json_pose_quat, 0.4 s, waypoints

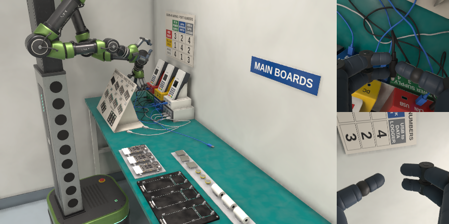R 388 -232 1263, 98 -4 20, -19 1 98, 21, tips 0 -20 129, 12 18 131, -12 19 131. L 438 28 930, 6 -10 -99, -16 98 -11, 5, tips 0 12 129, 12 -10 130, -12 -11 131. Base. Camera -409 -1707 1557, 48 79 -38, 85 -52 0
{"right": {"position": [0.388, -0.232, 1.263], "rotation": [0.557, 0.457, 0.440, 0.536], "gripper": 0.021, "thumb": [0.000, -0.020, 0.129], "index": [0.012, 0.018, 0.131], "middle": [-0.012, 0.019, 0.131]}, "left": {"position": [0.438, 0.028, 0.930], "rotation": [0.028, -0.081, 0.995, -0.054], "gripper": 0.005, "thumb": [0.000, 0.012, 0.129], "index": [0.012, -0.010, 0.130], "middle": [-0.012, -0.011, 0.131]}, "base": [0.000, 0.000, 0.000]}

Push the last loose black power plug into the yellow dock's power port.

{"right": {"position": [0.388, -0.232, 1.262], "rotation": [0.557, 0.456, 0.440, 0.537]}, "left": {"position": [0.487, -0.002, 0.897], "rotation": [-0.001, 0.080, 0.997, 0.000], "gripper": 0.000, "thumb": [0.000, 0.008, 0.127], "index": [0.012, -0.007, 0.128], "middle": [-0.012, -0.007, 0.129]}}
